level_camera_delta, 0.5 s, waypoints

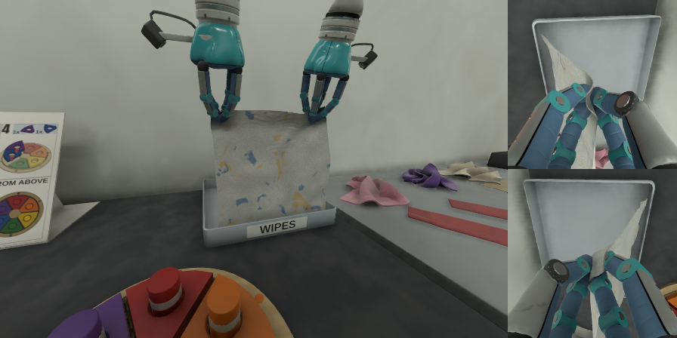R 130 -17 387, -9 94 34, -50 25 -83, 0, tips 0 -7 124, 9 0 125, 0 5 127, -7 0 126. L -63 -15 330, -10 94 33, -86 -25 44, 0, tips 0 5 124, 8 0 125, 0 -7 125, -8 0 126. Base. Camera 242, 0 27 96, 100 0 0

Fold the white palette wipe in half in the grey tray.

R503491489499500500500t500519488i474500481m500466477r530500478 L503490489498500500500t500480487i473500479m500530479r530500477 B500500500
